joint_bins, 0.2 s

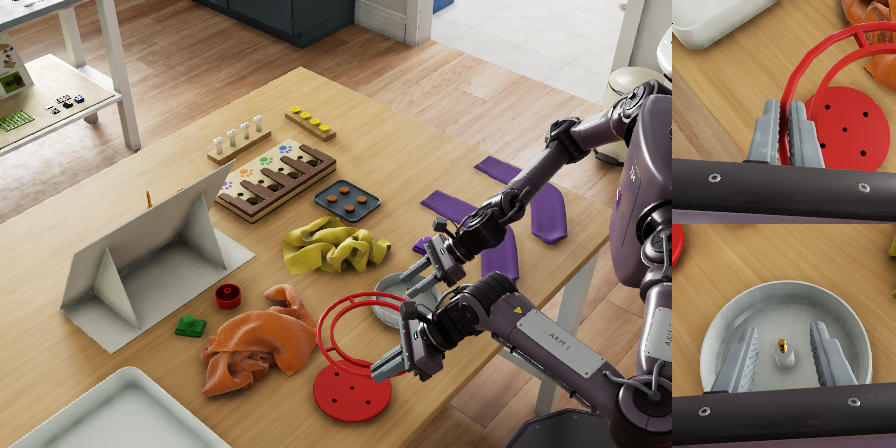R joints 30 40 -68 111 -2 -51 -121, 519 -22 866, 71 31 -63, 40 -92 0, 40. L joints 52 78 -56 123 -59 -43 -48, 533 339 996, 69 17 -70, 24 -97 1, 7. Torso joints 741. Base. Camera 419 1263 2112, 15 -75 -64, -98 -20 0

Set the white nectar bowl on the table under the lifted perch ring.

128 132 147 145 97 114 146 93 124 116 123 127 143 127 105 1 128 128 128 128
